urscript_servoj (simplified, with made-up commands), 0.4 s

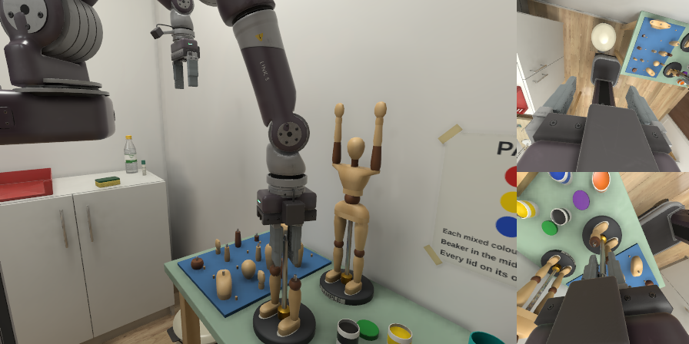R joints 39 37 59 66 0 18 75, 344 -421 145, 0 0 -100, -91 41 0, 20. L joints -14 8 11 105 0 56 14, 401 103 490, 0 0 -100, 0 -100 0, 94. Torso joints 857. Base. Camera 24 -757 400, 60 77 -21, 79 -61 0
right: servoj([0.6852, 0.6408, 1.0385, 1.1460, 0.0030, 0.3197, 1.3062])
right: rq_move(199)
left: servoj([-0.2448, 0.1365, 0.1927, 1.8334, -0.0002, 0.9798, 0.2448])
left: rq_move(0)
set_torso([0.857])
set_base([0.000, 0.000, 0.0000])

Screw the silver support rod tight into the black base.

right: servoj([0.6814, 0.6267, 1.0713, 1.1108, -0.0090, 0.3372, 0.4970])
left: servoj([-0.2448, 0.1402, 0.1858, 1.8367, -0.0002, 0.9798, 0.2449])
